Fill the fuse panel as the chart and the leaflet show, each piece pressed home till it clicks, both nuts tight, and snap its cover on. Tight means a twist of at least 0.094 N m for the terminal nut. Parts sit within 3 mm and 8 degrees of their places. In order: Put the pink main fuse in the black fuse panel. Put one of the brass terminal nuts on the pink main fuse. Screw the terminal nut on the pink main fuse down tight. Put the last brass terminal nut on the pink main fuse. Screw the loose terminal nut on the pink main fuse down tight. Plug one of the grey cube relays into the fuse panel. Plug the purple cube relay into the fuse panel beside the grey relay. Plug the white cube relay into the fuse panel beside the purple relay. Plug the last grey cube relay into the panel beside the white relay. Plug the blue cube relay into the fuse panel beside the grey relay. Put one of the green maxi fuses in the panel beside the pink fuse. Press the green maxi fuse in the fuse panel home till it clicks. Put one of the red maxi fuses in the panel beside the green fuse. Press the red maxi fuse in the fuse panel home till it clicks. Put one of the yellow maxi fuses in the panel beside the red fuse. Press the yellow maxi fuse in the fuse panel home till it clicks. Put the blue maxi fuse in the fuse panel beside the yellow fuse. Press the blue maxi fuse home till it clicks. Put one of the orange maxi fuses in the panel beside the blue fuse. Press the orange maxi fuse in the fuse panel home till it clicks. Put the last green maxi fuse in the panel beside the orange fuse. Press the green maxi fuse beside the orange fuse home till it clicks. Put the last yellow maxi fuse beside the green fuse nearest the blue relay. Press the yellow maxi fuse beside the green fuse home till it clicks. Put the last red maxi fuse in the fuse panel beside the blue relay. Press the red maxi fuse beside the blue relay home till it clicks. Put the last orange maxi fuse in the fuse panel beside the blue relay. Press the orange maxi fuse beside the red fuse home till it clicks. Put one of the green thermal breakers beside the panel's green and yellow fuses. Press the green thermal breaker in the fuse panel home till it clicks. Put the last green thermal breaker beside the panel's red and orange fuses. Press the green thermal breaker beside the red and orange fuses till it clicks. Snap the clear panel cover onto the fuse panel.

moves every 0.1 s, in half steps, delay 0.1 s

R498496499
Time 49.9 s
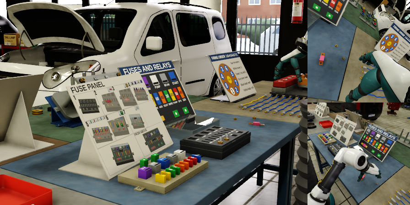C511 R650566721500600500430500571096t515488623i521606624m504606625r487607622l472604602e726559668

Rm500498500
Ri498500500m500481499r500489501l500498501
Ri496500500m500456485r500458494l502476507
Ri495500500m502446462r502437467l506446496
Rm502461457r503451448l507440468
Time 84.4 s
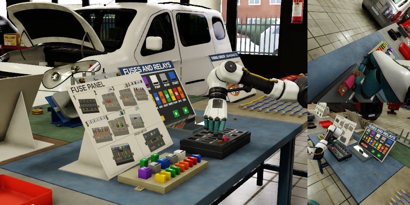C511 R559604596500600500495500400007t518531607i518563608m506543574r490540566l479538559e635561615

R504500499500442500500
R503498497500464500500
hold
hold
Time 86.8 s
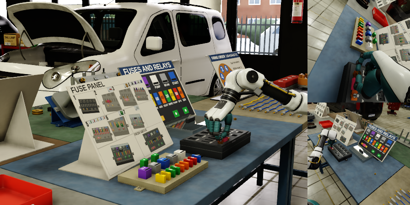C511 R559604597500600500413500451000t516535605i525557608m507543567r490540559l479541554e654579613

R504498499500620500500t504511495m500500497r500501498l500501498
R504498501502620499500
R504498501502618499500
R506498498502618499500m500501498r500501499l500500499
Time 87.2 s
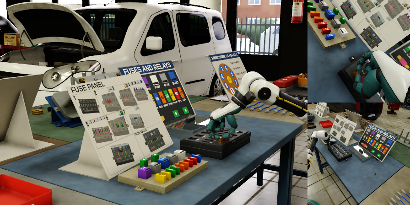C511 R559604597500600499405500532000t518535606i523558609m507543564r490541557l478541552e658581595

R506500498502620499500
R506500498501620498500
R506498498502596499500t502511494i498486491m500501500r499501499
R504498499504550499500
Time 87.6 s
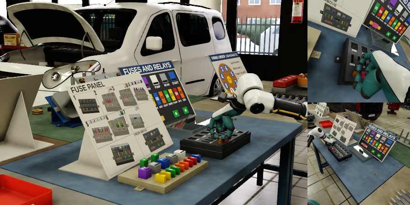C511 R560604597499600499455500589001t518535606i522558609m507545563r490542556l478541551e650572584

R504498501502516499500
hold
hold
R504496499501496498500t502509496i500489493
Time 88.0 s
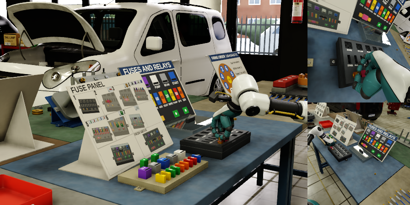C511 R560604597499600500462500592002t519535606i521558609m507545563r490543556l478541551e648571584

R504494499499486498500t500503499i499496498
R504492499500448500500t500499500i500501500
R502490499500408500500t500496501i500503500
R502492499500386500500i501504500
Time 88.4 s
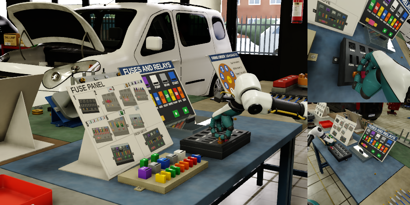C511 R560604597501600500434501575004t519533606i521560609m507545563r490543556l478541551e653576586

R500492500501380502500t499498500
R499494498501378502500
R497494497501378502500i499502499m500500501r500500501l500500501
R497494497499378502500i498501499m500499505r500500503l501499504
